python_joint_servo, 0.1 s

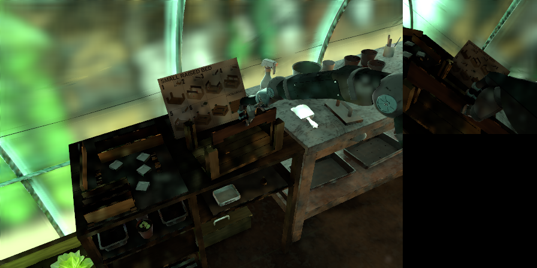R joints 38 40 76 22 11, 637 -430 225, 16 2 -99, 67 -73 9, 7, tips 14 35 124, 24 56 125, 6 58 125. Torso joints 679. Base. Camera 466 488 908, 29 -73 -62, -95 -29 -10
arm.servo_j([0.669, 0.695, 1.324, 0.376, 0.196])
arm.gripper.move(0.007)
arm.move_thumb(0.014, 0.035, 0.124)
arm.move_index(0.024, 0.056, 0.125)
arm.move_middle(0.006, 0.058, 0.125)
torso.move(0.679)
base.move(0.000, 0.000, 0.000)

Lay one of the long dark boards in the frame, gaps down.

arm.servo_j([0.680, 0.723, 1.304, 0.361, 0.194])
arm.gripper.move(0.000)
arm.move_thumb(0.017, 0.052, 0.118)
arm.move_index(0.022, 0.047, 0.121)
arm.move_middle(0.006, 0.051, 0.122)
